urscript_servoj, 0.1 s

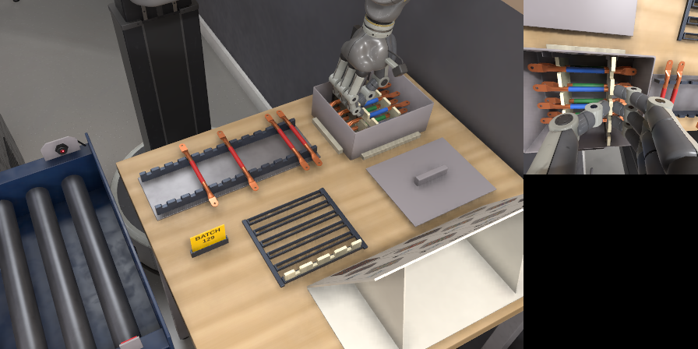R joints -37 43 -6 103 -14 44 114, 517 260 930, -1 -12 -99, -2 -99 12, 0, tips 0 -13 175, 30 11 178, 0 11 178, -30 11 178. Torso joints 863. Base. Camera 1222 -352 1714, -58 30 -75, 47 88 -1
servoj([-0.6464, 0.7427, -0.0994, 1.8054, -0.2440, 0.7713, 1.9941])
rq_move(254)
set_thumb([0.000, -0.013, 0.175])
set_index([0.030, 0.011, 0.178])
set_middle([0.000, 0.011, 0.178])
set_ring([-0.030, 0.011, 0.178])
set_torso([0.863])
set_base([0.000, 0.000, 0.0000])

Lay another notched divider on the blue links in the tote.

servoj([-0.6395, 0.7569, -0.0944, 1.8089, -0.2310, 0.7425, 1.9967])
rq_move(255)
set_thumb([0.000, 0.005, 0.167])
set_index([0.030, 0.002, 0.174])
set_middle([0.000, 0.001, 0.174])
set_ring([-0.030, 0.001, 0.174])
set_base([0.000, 0.000, -0.0001])
